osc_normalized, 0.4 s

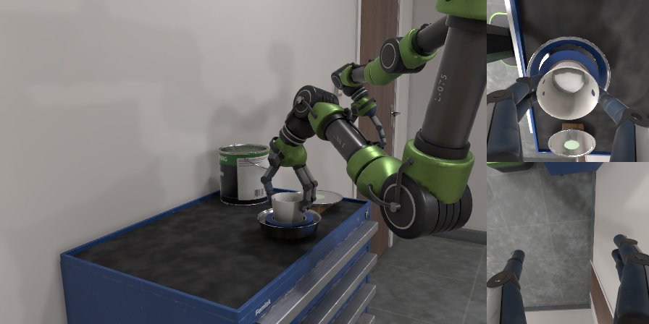R 529 -683 126, 0 0 -100, 100 0 0, 126, tips 0 -75 146, 12 74 147, -12 74 147. L 486 -21 80, -1 0 -100, 100 -3 -1, 69, tips 0 44 145, 12 -41 147, -12 -42 147. Camera 29 854 382, 54 -82 -20, -84 -55 -3

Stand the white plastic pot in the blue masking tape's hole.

[0.000, 0.000, 0.000, 0.000, 0.000, 0.000, -1.00, 0.000, 0.000, 0.000, 0.000, 0.000, 0.000, 0.000, 0.000, 0.000, -0.001, -0.002, -0.073, 0.000, 0.000, 0.000, 0.14, 0.000, 0.000, 0.000, 0.000, 0.000, 0.000, 0.000, 0.000, 0.000]
